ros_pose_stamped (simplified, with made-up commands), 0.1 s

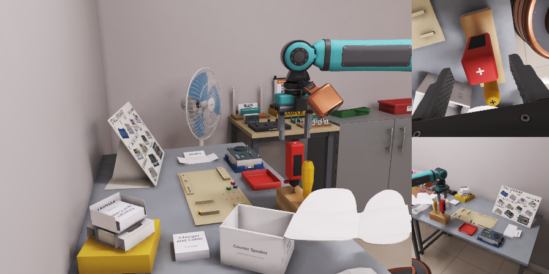R 501 -173 248, 0 0 -100, -100 10 0, 66. Camera 998 721 515, -24 -94 -26, -96 26 -4
pose: {position: {x: 0.5013, y: -0.1732, z: 0.2479}, orientation: {x: 0.671, y: -0.741, z: 0.002, w: 0.000}}
gripper: {position: 0.0661}

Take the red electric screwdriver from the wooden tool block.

pose: {position: {x: 0.5034, y: -0.1639, z: 0.2503}, orientation: {x: 0.681, y: -0.732, z: -0.001, w: -0.003}}
